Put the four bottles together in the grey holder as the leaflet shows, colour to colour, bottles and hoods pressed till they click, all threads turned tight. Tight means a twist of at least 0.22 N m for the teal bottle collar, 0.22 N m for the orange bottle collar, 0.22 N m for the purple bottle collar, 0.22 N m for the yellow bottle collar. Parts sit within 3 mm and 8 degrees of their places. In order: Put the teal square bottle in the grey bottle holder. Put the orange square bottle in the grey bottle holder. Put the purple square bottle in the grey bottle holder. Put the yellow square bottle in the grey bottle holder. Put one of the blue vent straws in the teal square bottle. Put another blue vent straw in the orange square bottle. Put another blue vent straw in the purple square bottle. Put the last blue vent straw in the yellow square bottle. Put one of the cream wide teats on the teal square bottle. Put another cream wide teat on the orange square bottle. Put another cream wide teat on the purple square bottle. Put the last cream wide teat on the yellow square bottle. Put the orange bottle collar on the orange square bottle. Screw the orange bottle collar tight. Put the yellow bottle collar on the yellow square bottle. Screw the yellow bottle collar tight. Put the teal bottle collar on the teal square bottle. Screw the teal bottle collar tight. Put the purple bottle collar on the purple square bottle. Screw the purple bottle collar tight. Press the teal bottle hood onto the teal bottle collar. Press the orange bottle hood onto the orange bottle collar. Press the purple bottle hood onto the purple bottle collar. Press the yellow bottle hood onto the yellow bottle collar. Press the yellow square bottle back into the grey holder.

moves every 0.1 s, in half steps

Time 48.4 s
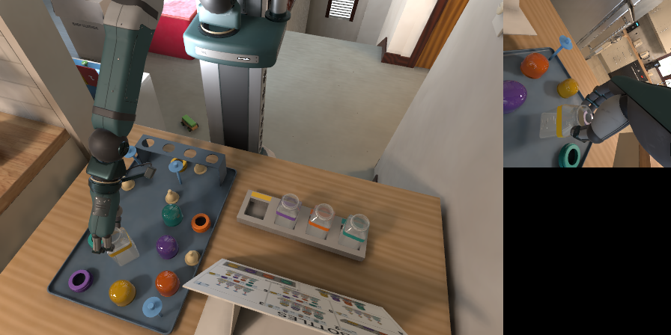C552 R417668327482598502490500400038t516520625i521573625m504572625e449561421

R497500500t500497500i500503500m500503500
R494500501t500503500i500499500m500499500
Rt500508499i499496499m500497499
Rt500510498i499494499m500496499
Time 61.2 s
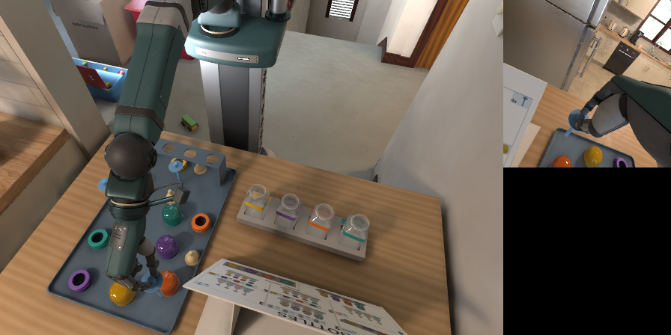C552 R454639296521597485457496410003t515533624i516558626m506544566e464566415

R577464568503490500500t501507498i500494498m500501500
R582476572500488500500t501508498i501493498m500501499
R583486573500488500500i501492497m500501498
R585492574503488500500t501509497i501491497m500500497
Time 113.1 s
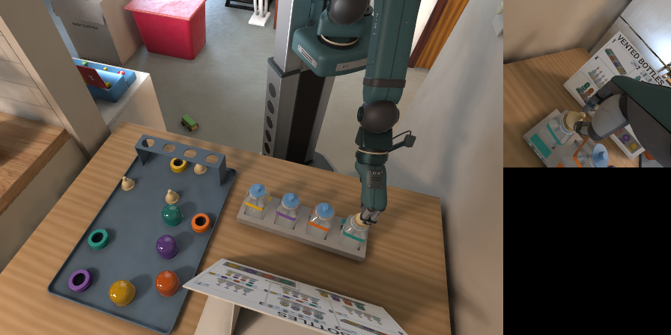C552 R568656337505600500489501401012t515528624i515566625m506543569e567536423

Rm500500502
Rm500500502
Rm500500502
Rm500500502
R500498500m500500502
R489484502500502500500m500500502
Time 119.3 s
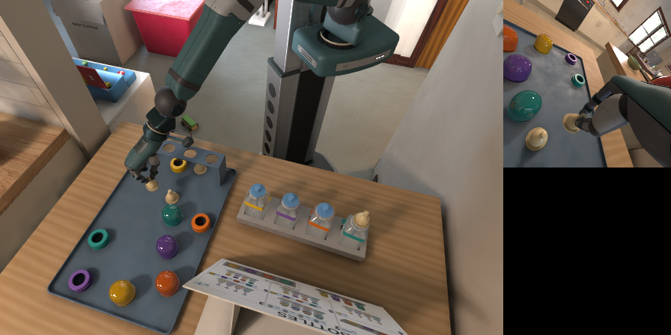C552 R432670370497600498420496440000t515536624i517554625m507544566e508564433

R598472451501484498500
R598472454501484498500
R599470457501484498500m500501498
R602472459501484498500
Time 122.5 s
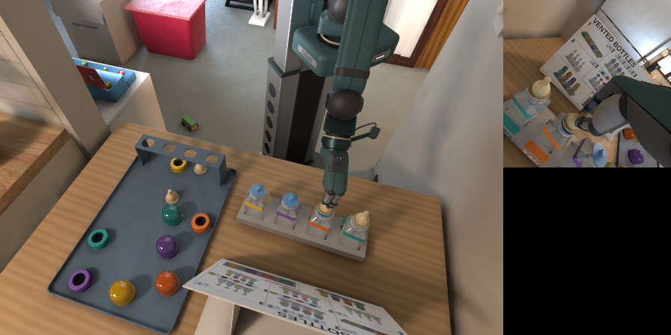C552 R547655344499600492481492402000t516535624i517555626m507545562e560533427

Rt500497500i500503500
R500502500t500495500i500504500
Rt500491500i499511499m500499505
Rt499494500i498509500m500499504
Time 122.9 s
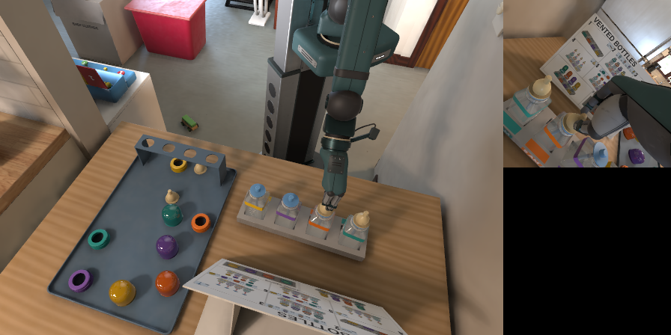C552 R547656344499600493481492402010t516528624i516563625m507544565e560533427

Rt500498500m500499507
Rt500501500i499501500
Rt500501500m500501504
Rm500501503
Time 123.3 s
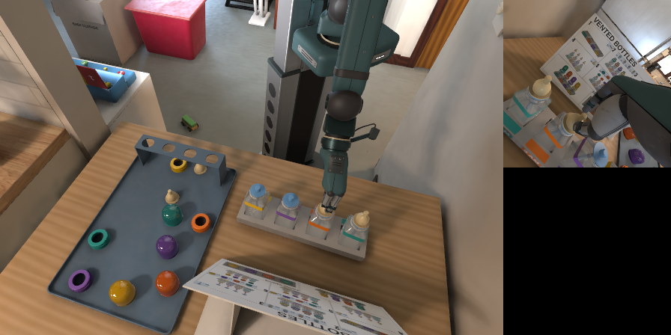C552 R547656344499600493481492402012t515528624i515566625m507544571e560533427

hold
Rm499500502
R497496500
R490486500500502500500m500500501
R476476500500504500500m500499501
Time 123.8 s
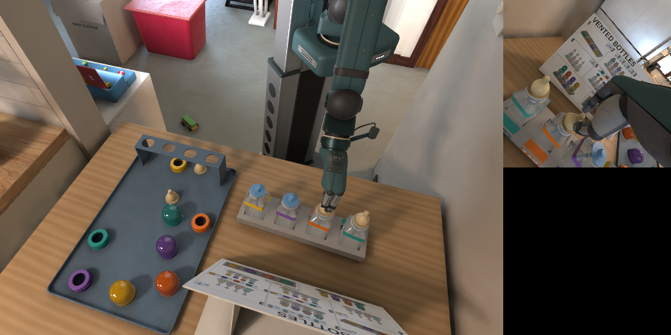C552 R546655344499600493480492402012t515528624i515566625m506544573e560533428

R451484500500510500500
R431498501500514500500m500500501
R412510500500518500500
R400516501500520500500
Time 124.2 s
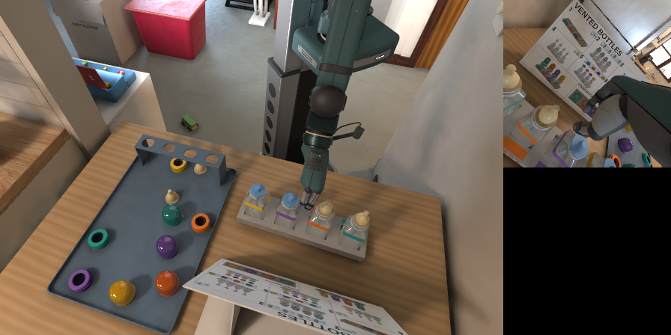C552 R532653344498600493470492405012t515528624i515566625m506544574e554533428

R397518504502518501500
R396516506502518501500
R395518510500520500500
R396518513500520500500
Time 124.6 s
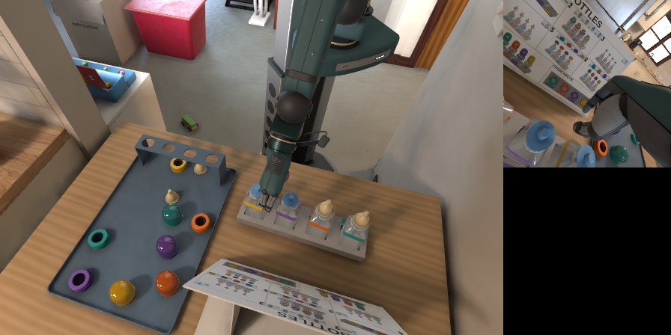C552 R510657345498600494456494410012t515528624i515566625m506544574e545538426

R395518517502518501500
R397518521502518501500
R400518525500518500500
R399518529500518500500
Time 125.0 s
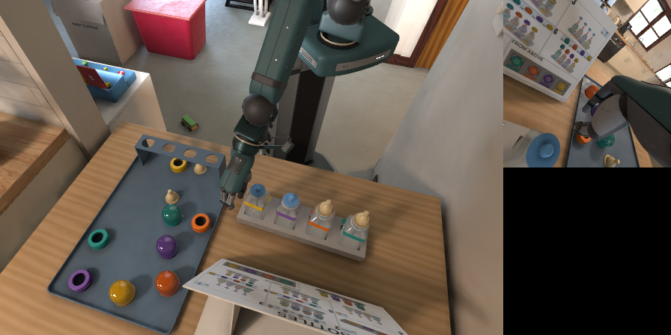C552 R488662349497600495444495417012t515528624i515566625m506544574e535544425

R401520533502518501500
R403520537502518501500
R405520541500518500500
R406520544500518500500
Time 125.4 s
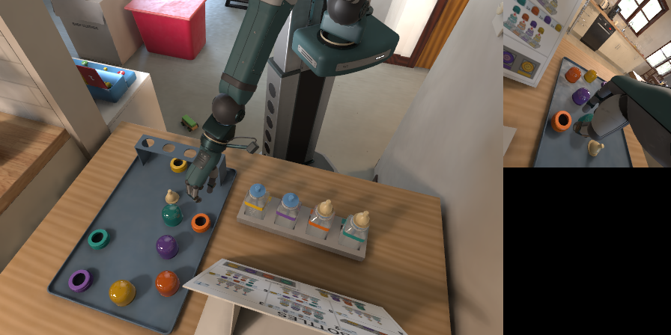C552 R468666357497600496433496426012t515528624i515566625m506544574e525550427

R408518548502516501500
R411520550502516501500
R417524549500516500500
R426526543500514500500
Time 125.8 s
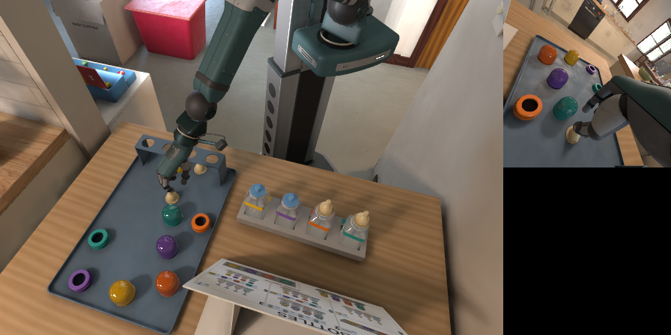C552 R448671367498600497425496435012t515528624i515566625m506544574e515556430

R449532531500508500500
R476534517502504501500
R490520508
hold
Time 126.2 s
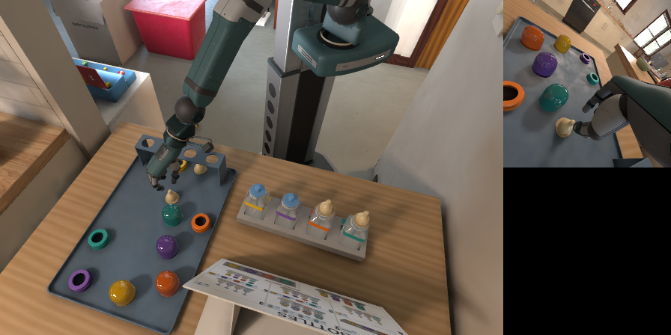C552 R441677371498600498422497438012t515528624i515566625m506544574e511562431

R499500502
hold
R502504501
R502524501
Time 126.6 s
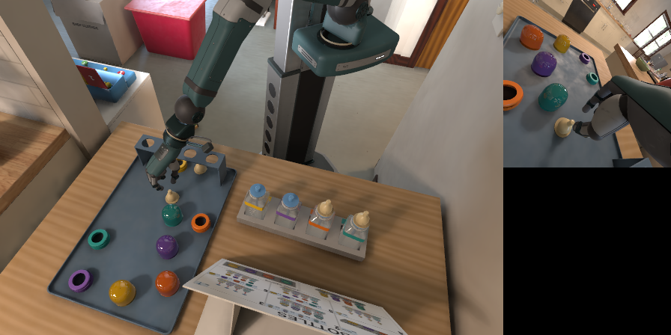C552 R441677371497600498422497438012t515528624i515566625m506544574e510562431

R500546503
R499546502
R500534500t500504500i500496500
R502518501
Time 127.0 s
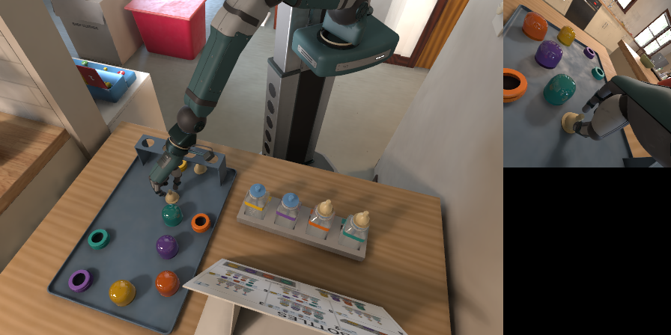C552 R441686371497600498422497438011t515529624i515565625m506544574e508568429

Rt499504500i500495500
Rt500504500i501495500
R500500500i501495500
Rt500504500i501495500
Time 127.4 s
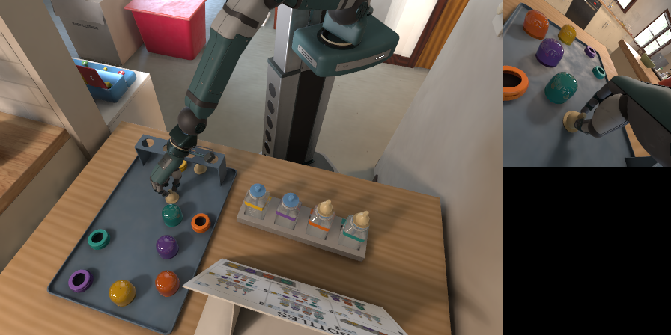C552 R441687372497600498422497438003t515534624i516559625m506544574e508569429

Rt500504500i500495500
Rt500501500i500499500
Rt500504499i500495498m500500499
R501496498t501508497i502491496m500500497
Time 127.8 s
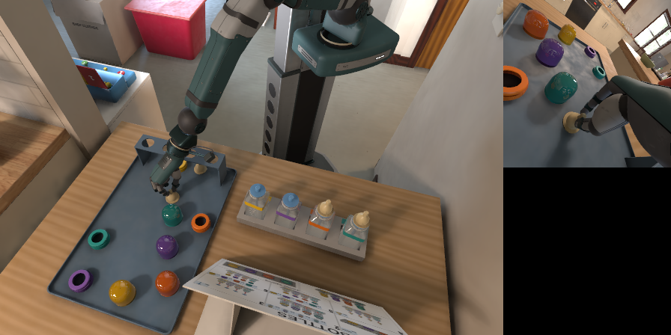C552 R441687372497600498422497438001t515535625i516557626m506544574e508569429

R502474497t501510497i502490496
R508448496t501509497m500500497
R521426488500496500500t500510497i501490497m500500497
R536416476500492500500m500500497
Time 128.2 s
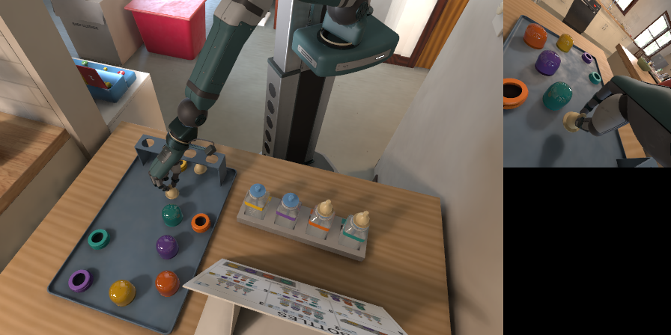C552 R443677370497600498423496437000t515536624i516556625m506544570e511561431

R553424466500490500500m500500497
R567436457501486498500
R579452453501484498500t501510497m500500497
R586460453500484500500
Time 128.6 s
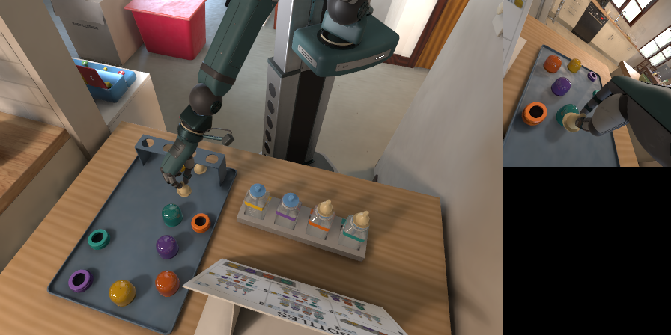C552 R457662362497600498429497429000t515536624i516555625m506544567e521549430

R590464458500484500500
R594464463501484498500m500500497
R598466471501484498500
R601468478500484500500
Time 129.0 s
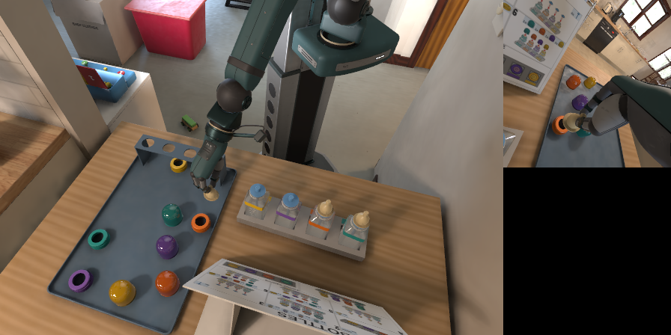C552 R477655354498600498439497421000t515536624i516555625m507544564e532541430

R602468483500482500500
R602468486501482498500
R603468492501484498500
R604470494501484498500
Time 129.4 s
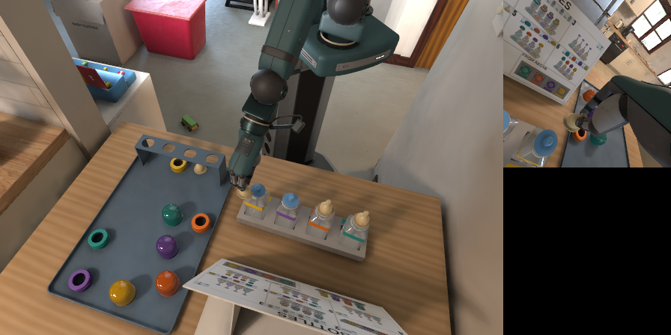C552 R499647352498600497450496414000t515536624i516555625m507544563e543533433

R604474497501482498500
R602480501500482500500
R589496501500484500500
R572514502501488498500
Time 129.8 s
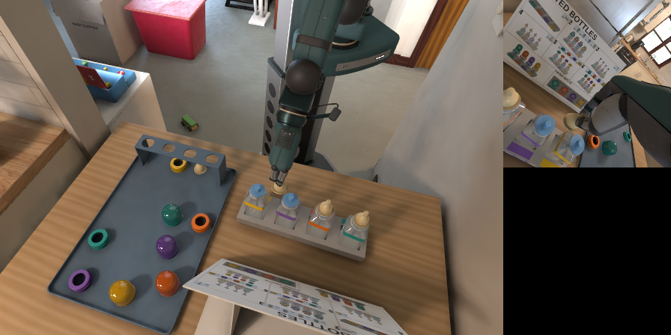C552 R520644352498600497462496408000t515536624i516555625m507544563e552528437

R544530499501492498500
R524536497
R511524498
hold
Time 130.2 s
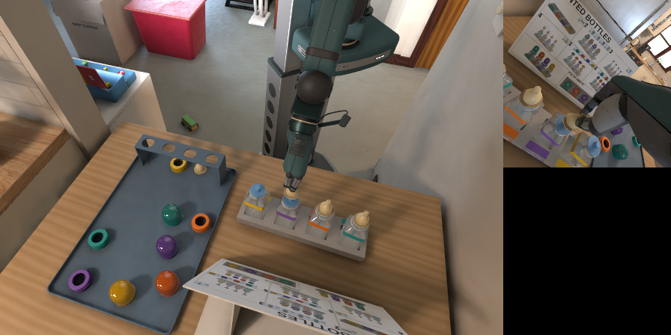C552 R526650352499600497465497406000t515536624i516555625m507544563e553530434

hold
R502500501
hold
R498502499501506496500
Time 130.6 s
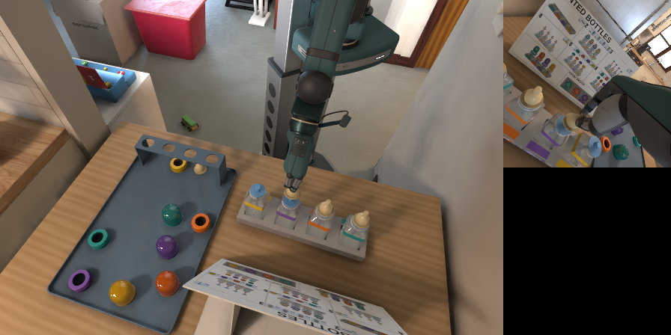C552 R526650352499600497464497407000t515536624i516555625m507544563e553530434

R496502499500512490500
R494508498499516487500
R496514499499516487500
R497522500500510493500
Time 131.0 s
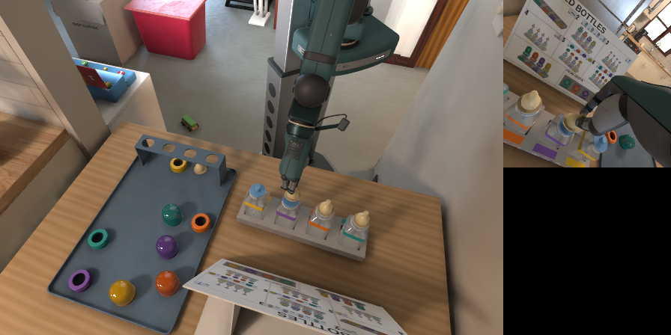C552 R526652352507600497454500411000t515536624i516555625m507544563e552531433

R497526500t501507498i501493498m500501500
R498520499t500502499i500498499m500501500
Rt500499500i500501500m500499500
Rt500497500i500503500m500499500
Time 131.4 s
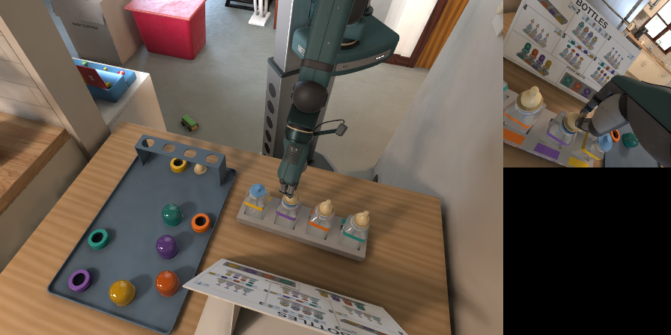C552 R526656352508600497454501411001t515535624i516557625m507544563e551533430

Rt500495500i499505500
Rt500491500i499510500m500500502
Rt500495500i499508500m500499507
Rm500500506
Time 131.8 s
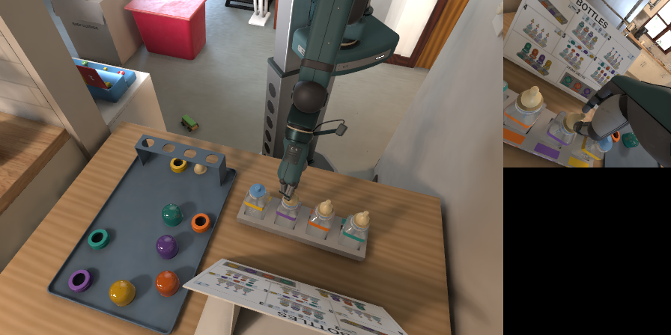C552 R526656352507600497454501411012t515528624i515566625m507543568e551533430

Ri500501500m500500503
Rm500500502
Rm500500502
hold
Rm500500502
R499498502500502500500m499500502
R491484509498504499500m499500502
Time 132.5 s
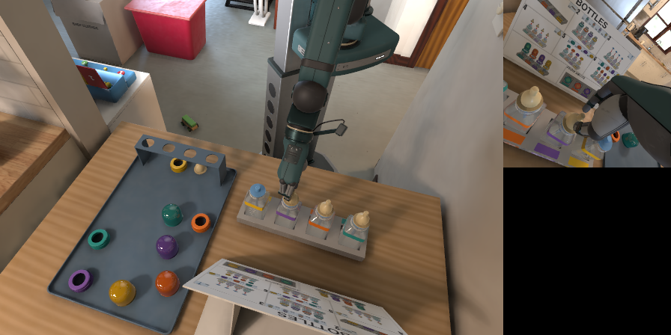C552 R526655352508600497453501412012t515528624i515566625m507543572e551533430

R480474518496510499500m500500502
R466484535492518497500
R452498547491524496500
R445508552488528496500
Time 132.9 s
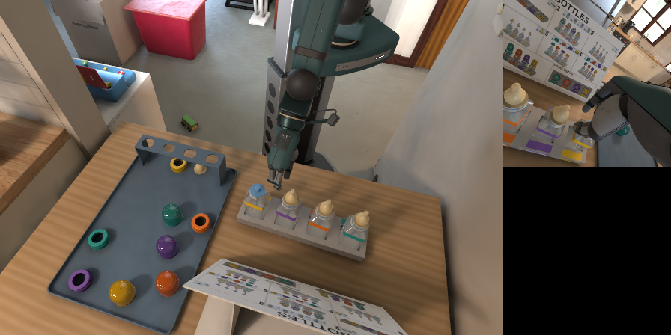C552 R519652359509599490443497418012t515528624i515566625m507543574e550530436

R442512555483530496500
R442514555483532496500
R445512552483532496500
R447512551482532495500
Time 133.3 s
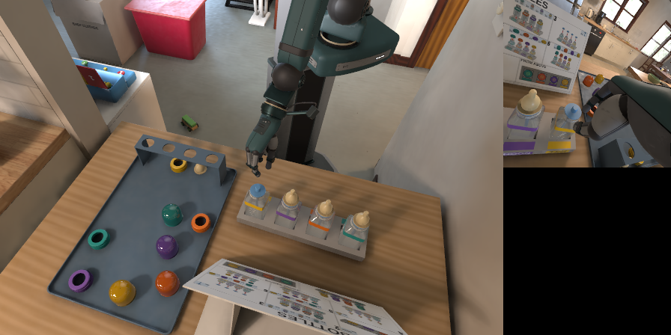C552 R507654369509597475425490435012t515528624i515566625m507543574e544530438

R449514552481530496500
R450514551481530496500
R450512548481530496500
R451512549480530498500
